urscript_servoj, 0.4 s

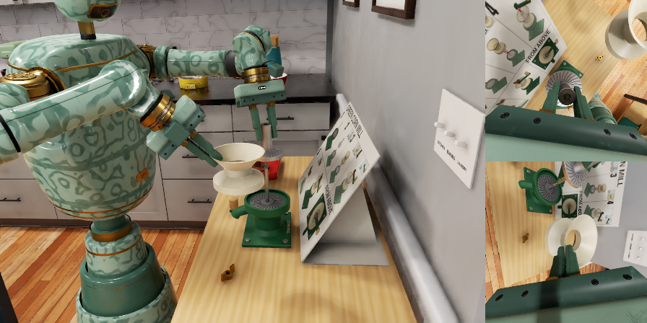R joints 88 71 -71 129 -127 74 -79, 482 -232 281, 59 33 -73, 63 37 68, 4. L joints 92 12 -71 84 -136 107 -20, 531 -28 262, 21 -27 -94, -82 -57 -2, 26. Torso joints 366. Base. Camera 770 -879 567, -31 87 -39, 95 31 -5
servoj([1.5344, 1.2348, -1.2398, 2.2536, -2.2211, 1.2990, -1.3851]) # right
rq_move(246) # right
servoj([1.6080, 0.2047, -1.2472, 1.4599, -2.3770, 1.8715, -0.3434]) # left
rq_move(196) # left
set_torso([0.366])
set_base([0.000, 0.000, 0.0000])

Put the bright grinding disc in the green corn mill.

servoj([1.5332, 1.2387, -1.2377, 2.2578, -2.2208, 1.2942, -1.3822]) # right
rq_move(255) # right
servoj([1.5795, 0.1823, -1.2626, 1.4583, -2.3945, 1.8434, -0.3136]) # left
rq_move(254) # left
